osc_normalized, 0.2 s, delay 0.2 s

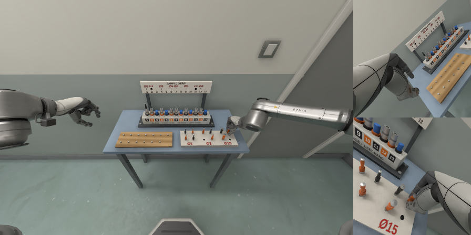R 606 -318 30, 2 0 -100, 100 0 2, 2, tips 16 36 134, 17 62 136, 7 47 80, -11 44 71. L 507 362 230, 19 -7 -98, -92 33 -21, 18, tips 15 -27 134, 17 -75 136, 7 -47 80, -11 -44 71. Base. Head 0 43. Camera 137 0 594, 72 0 -69, 0 -100 0

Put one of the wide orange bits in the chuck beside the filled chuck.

[0.002, 0.000, 0.030, 0.000, 0.000, 0.000, 1.00, 0.003, 0.012, -0.004, 0.004, -0.006, -0.003, 0.000, 0.000, -0.008, 0.000, 0.000, -0.011, 0.000, 0.000, 0.000, 0.000, 0.000, 0.000, 0.65, 0.000, 0.000, 0.000, 0.000, 0.000, 0.000, 0.000, 0.000, 0.000, 0.000, 0.000, 0.000, 0.000, 0.000, 0.000, 0.000, 0.000]
